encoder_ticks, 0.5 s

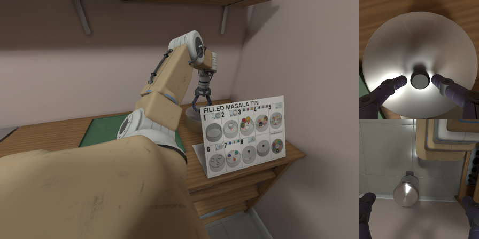R joints 116 34 -90 138 -84 24 105, 274 -212 125, 0 0 -100, 0 100 0, 126, tips 0 -74 146, 0 74 147. L joints -41 134 -17 61 -34 57 -88, 345 673 117, 0 0 -100, 97 -23 0, 36, tips 0 27 145, 0 -26 146. Torso joints 475. Base. Head 75 35. Camera 47 87 501, 21 78 -58, 96 -27 0
3371,2437,1020,3615,1097,2316,3242,126,0,-74,146,0,74,147,1587,3578,1852,2740,1655,2699,1042,36,0,27,145,0,-26,146,475,0,0,2048,2896,2451

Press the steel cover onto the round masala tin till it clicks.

3371,2436,1020,3614,1097,2316,3242,126,0,-74,146,0,74,147,1639,3653,1766,2676,1644,2847,1015,60,0,38,145,0,-38,146,475,0,0,2048,2895,2452
